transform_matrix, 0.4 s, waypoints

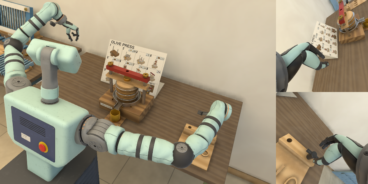R 522 -602 919, 0 1 -100, 100 -1 0, 44, tips 12 11 104, 20 67 105, 5 68 105. L 579 300 1119, -1 0 -100, -65 76 1, 6, tips 13 -26 104, 13 -53 105, 6 -36 62. Base. Camera -354 -600 1720, 71 34 -62, 47 -88 5
right matrix: 0.005 1.000 0.002 0.522 1.000 -0.005 0.009 -0.602 0.009 0.002 -1.000 0.919; gripper: 0.044; thumb: 0.012 0.011 0.104; index: 0.020 0.067 0.105; middle: 0.005 0.068 0.105
left matrix: -0.760 -0.649 -0.009 0.579 -0.649 0.760 0.004 0.300 0.004 0.009 -1.000 1.119; gripper: 0.006; thumb: 0.013 -0.026 0.104; index: 0.013 -0.053 0.105; middle: 0.006 -0.036 0.062
base: 0.000 0.000 0.000

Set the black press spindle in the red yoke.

right matrix: 0.000 1.000 0.001 0.521 1.000 0.000 0.002 -0.609 0.002 0.001 -1.000 0.905; index: 0.020 0.068 0.105
left matrix: -0.760 -0.650 -0.010 0.579 -0.650 0.760 0.002 0.301 0.006 0.008 -1.000 1.119; gripper: 0.007
